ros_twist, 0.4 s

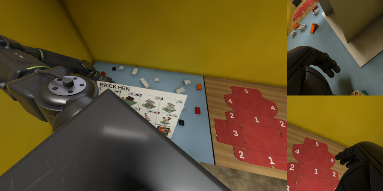R 463 -328 1263, 0 0 -100, 100 0 0, 81, tips 13 -10 103, 18 89 104, 3 90 105, -11 90 102, -24 88 86. L 230 467 897, 0 0 -100, -51 86 0, 41, tips 13 -13 105, 20 -66 106, 5 -67 105, -9 -34 55, -19 -34 49. Base. Head 40 61. Camera 103 46 1486, 36 31 -88, 65 -76 0

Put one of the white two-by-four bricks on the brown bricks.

right_twist: {linear: {x: -0.004, y: -0.005, z: 0.000}, angular: {x: 0.00, y: 0.00, z: 0.00}}
right_gripper: {position: 0.081}
right_thumb: {thumb_x: 0.000, thumb_y: 0.000, thumb_z: 0.000}
right_index: {index_x: 0.000, index_y: 0.000, index_z: 0.000}
right_middle: {middle_x: 0.000, middle_y: 0.000, middle_z: 0.000}
right_ring: {ring_x: 0.000, ring_y: 0.000, ring_z: 0.000}
right_little: {little_x: 0.000, little_y: 0.000, little_z: 0.000}
left_twist: {linear: {x: -0.018, y: 0.018, z: 0.005}, angular: {x: 0.00, y: 0.00, z: 0.00}}
left_gripper: {position: 0.042}
left_thumb: {thumb_x: -0.001, thumb_y: 0.004, thumb_z: -0.002}
left_index: {index_x: 0.000, index_y: 0.000, index_z: 0.000}
left_middle: {middle_x: 0.000, middle_y: 0.000, middle_z: 0.000}
left_ring: {ring_x: 0.000, ring_y: 0.000, ring_z: 0.000}
left_little: {little_x: 0.000, little_y: 0.000, little_z: 0.000}
cmd_vel: {linear: {x: 0.000, y: 0.000}, angular: {z: 0.000}}
head: {pan: 0.00, tilt: 0.00}
